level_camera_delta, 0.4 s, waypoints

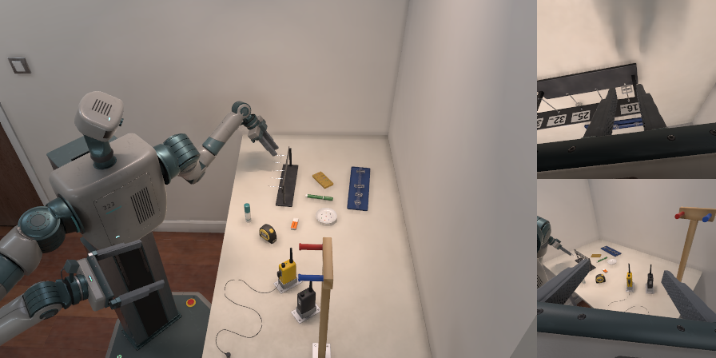R -363 976 761, 76 27 58, 55 20 -81, 128. L -33 1353 1697, 53 84 -6, 16 -3 99, 34. Base. Camera 2249, -3 67 74, 100 4 0

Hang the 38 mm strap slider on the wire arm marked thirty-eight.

R500500500 L533442481529518495500 B500500500
